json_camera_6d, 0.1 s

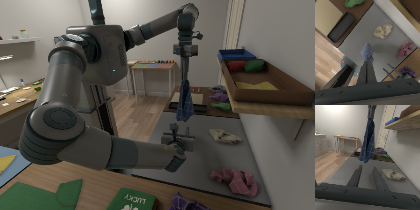R 121 118 732, 28 -21 94, 96 8 -27, 40. L 142 -145 798, 5 88 47, 56 36 -75, 2. Camera 1377, -5 -89 -46
{"right": {"position": [0.121, 0.118, 0.732], "rotation": [0.020, -0.974, -0.224, 0.960, 0.081, -0.267], "gripper": 0.040}, "left": {"position": [0.142, -0.145, 0.798], "rotation": [0.829, -0.300, 0.471, 0.556, 0.362, -0.748], "gripper": 0.002}}

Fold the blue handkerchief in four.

{"right": {"position": [0.124, 0.116, 0.737], "rotation": [0.020, -0.975, -0.223, 0.960, 0.081, -0.268], "gripper": 0.040}, "left": {"position": [0.142, -0.146, 0.799], "rotation": [0.708, -0.357, 0.609, 0.704, 0.295, -0.646], "gripper": 0.001}}
